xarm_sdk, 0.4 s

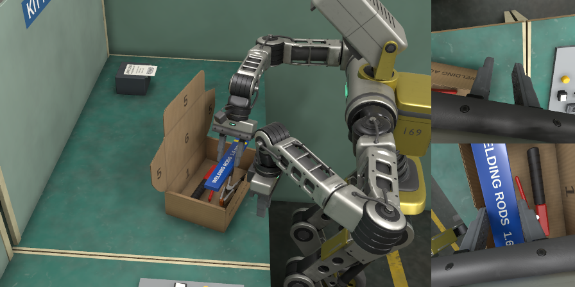R 400 168 135, 7 35 -93, 98 -19 0, 39. L 281 349 152, 0 0 -100, 20 98 0, 26. Base. Camera 237 1261 1028, 14 -78 -60, -98 -20 3
right.set_servo_cartesian([400.5, 168.2, 135.3, -180.0, -21.0, 78.8])
right.set_gripper_position(304)
left.set_servo_cartesian([280.7, 349.5, 151.6, 179.9, 0.1, 168.6])
left.set_gripper_position(204)
base.move(0.0, 0.0, 0.0)

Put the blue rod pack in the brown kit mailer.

right.set_servo_cartesian([400.8, 167.7, 60.4, -180.0, -21.1, 78.8])
right.set_gripper_position(266)
left.set_servo_cartesian([280.4, 349.7, 151.6, 179.8, 0.1, 168.6])
